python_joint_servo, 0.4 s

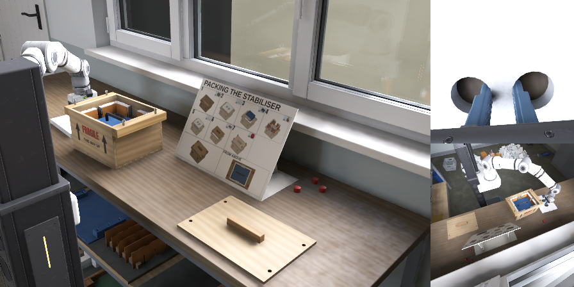R joints 46 73 44 0 62 -42, 571 -534 16, 0 0 -100, 6 100 0, 23. Torso joints 490. Base. Camera -1067 299 758, 64 -63 -44, -70 -72 1
arm.servo_j([0.806, 1.280, 0.776, -0.005, 1.088, -0.740])
arm.gripper.move(0.023)
torso.move(0.490)
base.move(0.000, 0.000, 0.000)

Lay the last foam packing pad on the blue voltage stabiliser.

arm.servo_j([0.796, 1.171, 0.851, -0.005, 1.120, -0.679])
arm.gripper.move(0.022)
